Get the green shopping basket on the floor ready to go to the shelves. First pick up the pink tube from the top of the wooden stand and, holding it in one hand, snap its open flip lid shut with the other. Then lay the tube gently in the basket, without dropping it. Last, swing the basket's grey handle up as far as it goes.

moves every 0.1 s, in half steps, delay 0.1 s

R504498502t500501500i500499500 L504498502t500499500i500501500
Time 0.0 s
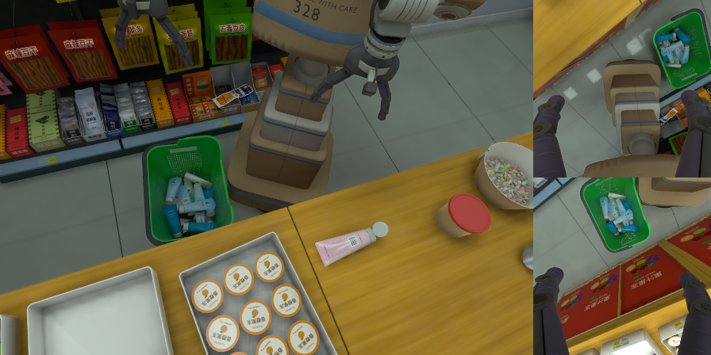C561 R452623387500600500598500478126t500426646i500574647e446552441 L555622359500600500402500522126t500575646i500426647e601550395

R502498502498502496500t500512500i500488500 L508504492498506502500t500488500i500512500
R500498502493504488500e485504517 L517514479496514504500
R500498502487506477500t500511499i500489499e474506535 L530526462494522506500t500489500i500511500
R500498504486506471500t500507499i500490499 L539534446492530508500t500493500i500510500
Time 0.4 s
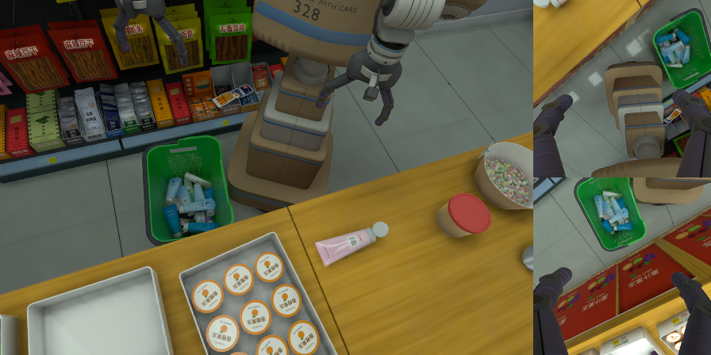C561 R451623386506600497597494476109t500437646i500563647e445552443 L557624356499600498404499529110t500564646i500437647e603551393

R498498504484508467500t500506500i500489500 L544538440489534509500t500494500i500511500
R498500504482508465500t500505500i500488500 L544540437489536511500t500495500i500511500
R498500504482508465500t500506500i500495500 L542538438487536511500t500494500i500504500
R498500504484508465500t500507500i500495500 L542538438487536509500t500493500i500504500
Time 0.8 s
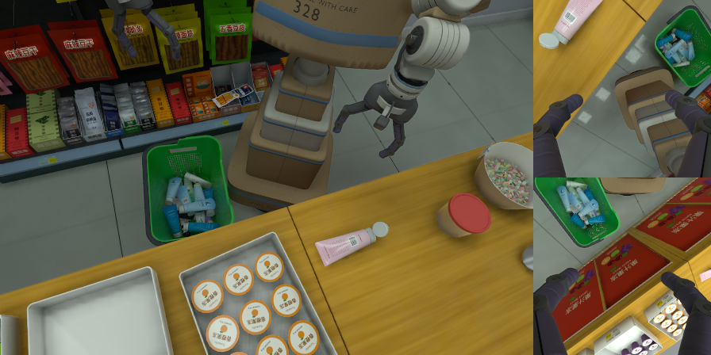C561 R451624386529594485591468473090t500444646i500550647e435559452 L565632343491599493414496551091t500556646i500449647e614554386

R500500502484508467500t500508500i500496500 L542538440489534509500t500497500i500501500e542536464
R500500502484508467500t500500501i500493500 L544538437489534509500t500495500i500516499
R500500502482508467500t500511500i500475497 L544538437487534509500t500499500i500502500
R498502504482510465500t500502500i500499500 L544538437487536509500t500497500
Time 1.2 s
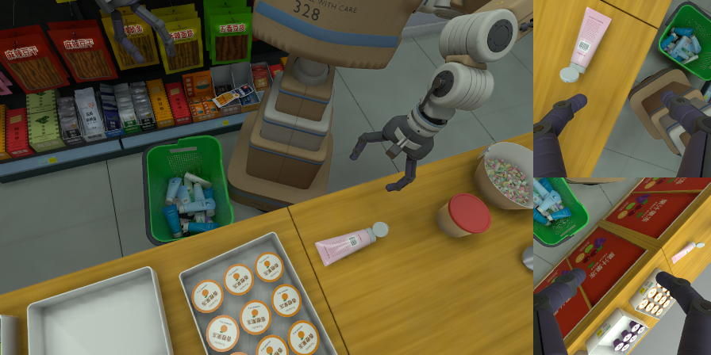C561 R451624386550582472578444473078t500450646i500545647e425570461 L573641329482598489430495571078t500550646i500456647e624560380

R498502504484510465500t500503499i500505500 L544538439489536509500
R498502504484508465500 L542538438489534509500
R500502502484508467500t500499500 L542544438487534509500
R500502504484508467500 L538548438487534509500
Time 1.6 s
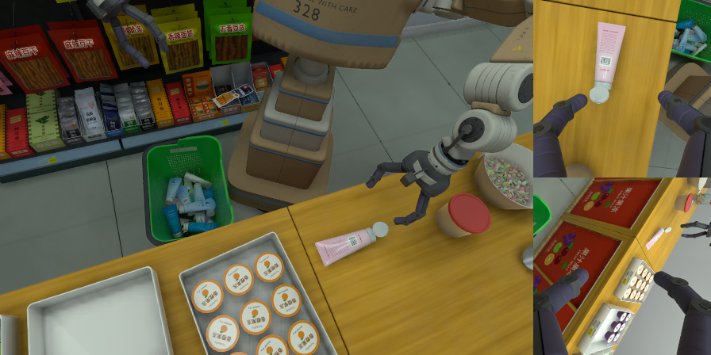C561 R451624386566563460560423477074t500454646i500545646e419584470 L581649316473595488451497587079t500549646i500452647e630567375

R502502504484508469500 L523556451492526508500
R500500504487506475500 L500558472496512506500
R500498502491504483500 L491546489498504502500
L494520498
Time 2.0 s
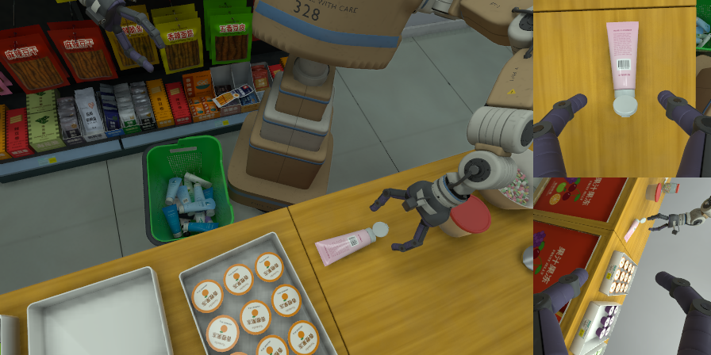C561 R450625386575545451542411482076t500453646i500546646e417597477 L584661307467594488465499594080t500548646i500452647e630578370

hold
R504496504500500500500
hold
hold
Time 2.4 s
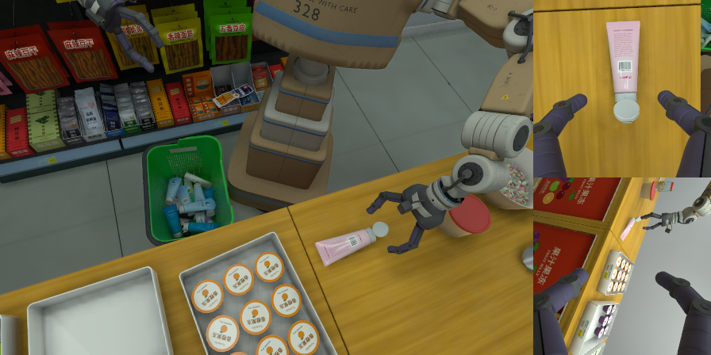C561 R450625386575543450540410483076t500453646i500546646e417598478 L583663307467594488465500594080t500548646i500452647e629580369

hold
R506494504 L504496504
hold
L504496504
hold
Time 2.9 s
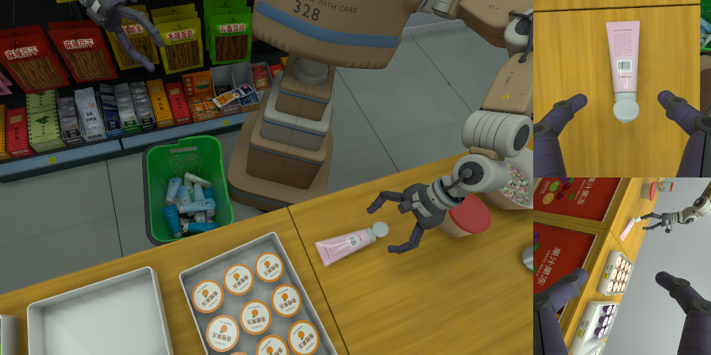C561 R451624386575543450540410483076t500453646i500546646e417599478 L584662307467594488465500594080t500548646i500452647e629580369

hold
L500508502t500497500i500504500
L494520502
L490532499i500504500
L486536499t500498500i500504500
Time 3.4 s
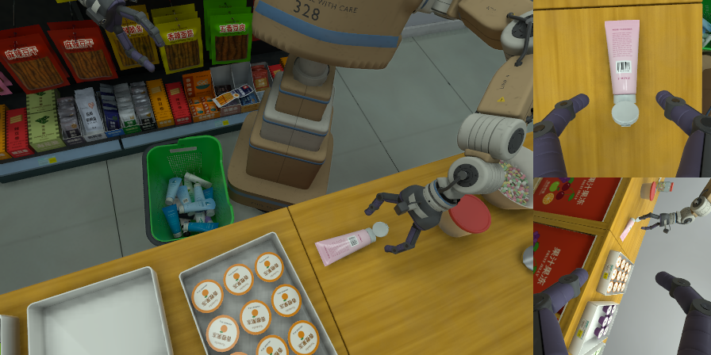C561 R451624386575543450540410483076t500453646i500546646e417599478 L582666307467594488465500594074t500546646i500455647e629581369

L486540499t500498500i500505500
L486542499t500497500
L488540499i500505500
L486538499t500496500i500505500
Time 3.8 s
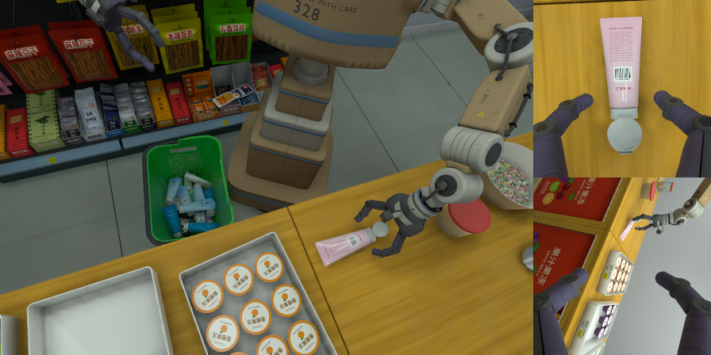C561 R451624386575543450540410483076t500453646i500546646e417599478 L579674306467594488465500594067t500544646i500460647e625588367

L488534501t500496500i500505500
L492526502t500496500i500505500
L496512502t500495500i500505500
Lt500495500i500505500
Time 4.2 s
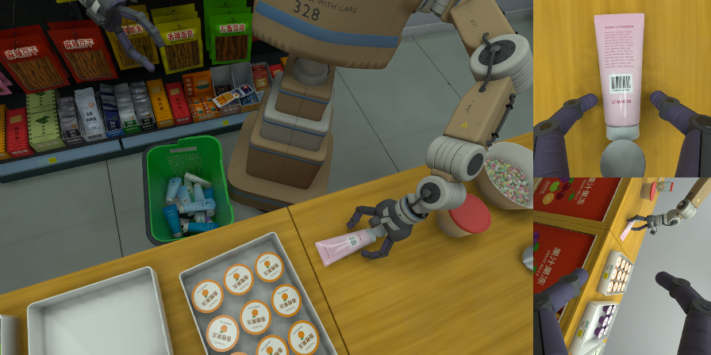C561 R451624386575543450540410483076t500453646i500546646e417599478 L577681306467594488465500594057t500539646i500465647e622593366

Lt500495500i500506500
L504498502t500494500i500506500
Lt500494500i500506500
Lt500494500i500506500
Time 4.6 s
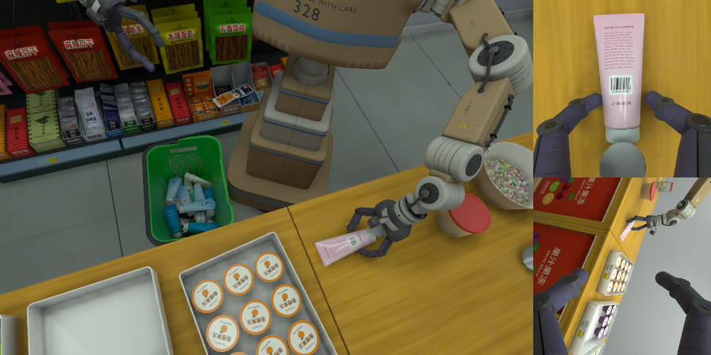C561 R451624386575543450540410483076t500453646i500546646e417599478 L576682306467594488465500594045t500533647i500471647e621594366

Lt500494500i500506500
Lt500498499i500503499
Lt500495498i500508497
Lt500493497i500511496
L502494502500500502500
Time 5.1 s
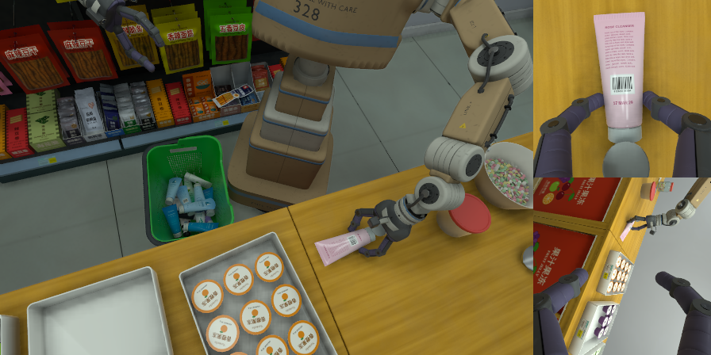C561 R451624386575543450540410483076t500453646i500546646e417599478 L577682306467594488465500594039t500530646i500474647e622594366

R502498502496502494500 L502474502502498504500t500492498
R502498502493504488500 L502450504506496508500
R502500504489504479500 L500426506509492513500
R502500504487506475500 L497412510513488517500
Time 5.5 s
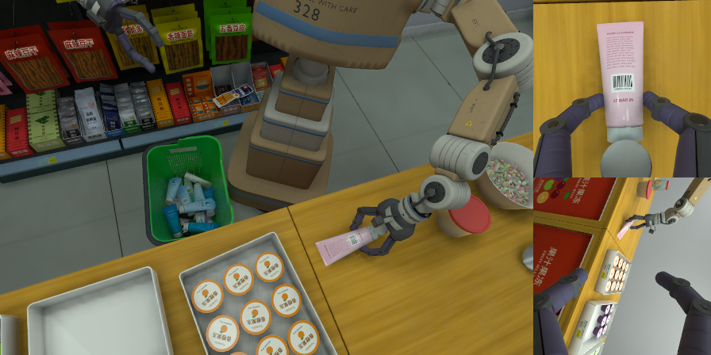C561 R451624386577539448536408485076t500453646i500546646e417601479 L576677306465593489464497593038t500529646i500475646e623592367

R500500504487506475500 L491414517517486523500
R502502504487506475500 L485426523521484525500
R502500502487506475500 L482444527520482527500
R502502502488508473500 L480454529520482527500
